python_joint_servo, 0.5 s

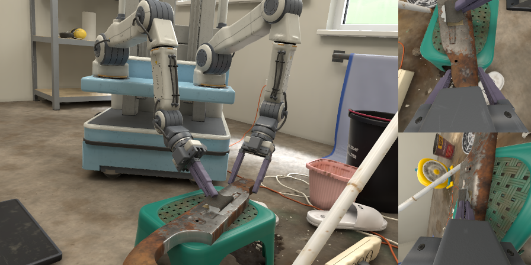R joints -36 66 99 -3 -42 77, 783 192 189, 66 52 -54, -27 -51 -82, 2. L joints 36 55 128 -66 -36 -4, 645 289 162, 48 -32 -82, -55 -84 1, 64. Torso joints 92. Camera 1496 141 512, -97 1 -24, -1 100 9
right.servo_j([-0.630, 1.154, 1.727, -0.049, -0.742, 1.352])
right.gripper.move(0.002)
left.servo_j([0.631, 0.953, 2.242, -1.154, -0.634, -0.070])
left.gripper.move(0.064)
torso.move(0.092)

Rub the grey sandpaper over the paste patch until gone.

right.servo_j([-0.616, 1.059, 1.730, -0.085, -0.580, 1.364])
right.gripper.move(0.004)
left.servo_j([0.630, 0.954, 2.244, -1.142, -0.636, -0.088])
left.gripper.move(0.060)
